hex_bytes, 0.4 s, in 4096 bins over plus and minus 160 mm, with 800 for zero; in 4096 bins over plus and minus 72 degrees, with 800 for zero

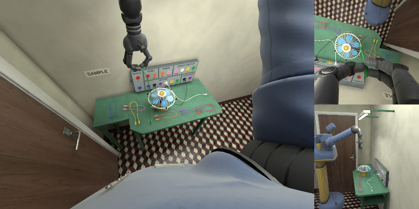R -101 343 513, -3 100 4, -90 -1 -44, 0, tips 0 -14 158, 15 4 160, -15 13 161. Base. Head -12 53. Camera 848, 0 80 60, 100 0 0

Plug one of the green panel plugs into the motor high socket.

7FA7E559D80E7EB95AFFF80080080080080680C800800800800800800800800
